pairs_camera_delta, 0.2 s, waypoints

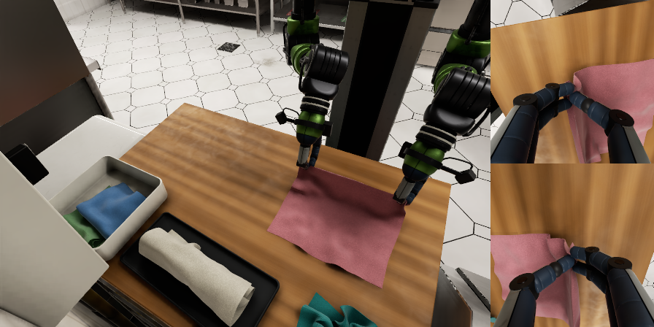R 152 0 722, 6 73 68, 45 -63 63, 0, tips 0 -6 141, 12 6 143, -12 6 144. L 342 74 633, 3 72 69, -71 51 -49, 0, tips 0 5 142, 12 -6 144, -12 -6 144. Base. Camera 600, -7 -69 -72

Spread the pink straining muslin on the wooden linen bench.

R: position x=+28 y=-8 z=+57 rotation rx=+7.0 ry=+2.1 rz=-4.1 thumb thumb_x=+0 thumb_y=+16 thumb_z=-9 index index_x=+0 index_y=-13 index_z=-6 middle middle_x=+0 middle_y=-14 middle_z=-7 | L: position x=+30 y=-8 z=+57 rotation rx=+7.0 ry=+2.0 rz=-3.7 thumb thumb_x=+0 thumb_y=-18 thumb_z=-10 index index_x=+0 index_y=+14 index_z=-7 middle middle_x=+0 middle_y=+16 middle_z=-7 | base forward=+0 left=+0 turn_left=+0.0
